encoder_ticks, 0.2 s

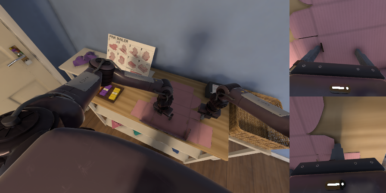R joints 75 26 -104 62 -66 -4 128, 550 -193 20, 0 -3 -100, 1 -100 3, 0. L joints 70 22 -103 85 -63 -22 136, 467 59 16, 13 -3 -99, -24 -97 0, 109. Torso joints 800. Base. Camera 116 29 700, 52 24 -82, 42 -91 0
2902,2340,859,2759,1297,2004,3500,0,2849,2303,881,3016,1336,1797,3596,109,800,0,0,2048

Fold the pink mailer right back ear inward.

2917,2356,884,2788,1282,2022,3506,1,2835,2295,868,2997,1361,1792,3577,110,799,0,0,2048
